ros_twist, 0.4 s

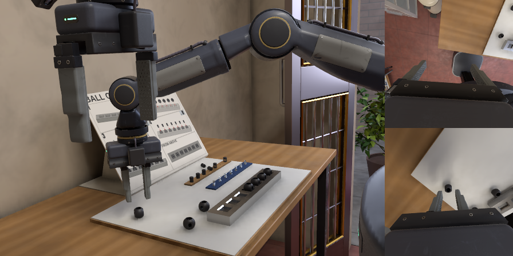R 624 43 66, -1 0 -100, -70 -71 1, 31. L 418 343 297, 0 0 -100, 0 -100 0, 110. Camera 151 675 369, 45 -87 -20, -89 -45 -5

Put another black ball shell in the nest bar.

right_twist: {linear: {x: 0.002, y: 0.003, z: -0.003}, angular: {x: -0.01, y: -0.01, z: 0.01}}
right_gripper: {position: 0.031}
left_twist: {linear: {x: 0.000, y: 0.000, z: 0.000}, angular: {x: 0.00, y: 0.00, z: 0.00}}
left_gripper: {position: 0.110}
